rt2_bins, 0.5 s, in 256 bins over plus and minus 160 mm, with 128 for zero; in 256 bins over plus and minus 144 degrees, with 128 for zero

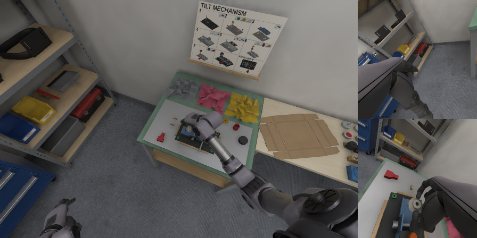R 499 -319 876, 0 0 -100, 98 19 0, 18, tips 15 24 109, 23 69 110, 5 45 64, -12 43 56, -28 40 52. L 456 338 889, 0 0 -100, -100 0 0, 96, tips 15 12 123, 26 -105 124, 5 -106 125, -16 -106 122, -40 -102 103. Base. Head -36 60. Camera 214 -39 1668, 41 -29 -87, -58 -81 0

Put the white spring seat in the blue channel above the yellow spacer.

0 151 126 122 128 128 127 247 128 128 128 128 128 128 128 128 128 128 128 128 128 128 128 128 128 128 128 128 128 0 128 128 128 128 128 128 128 128 128 128 128 128 128 128 128 128 128 128 128 128
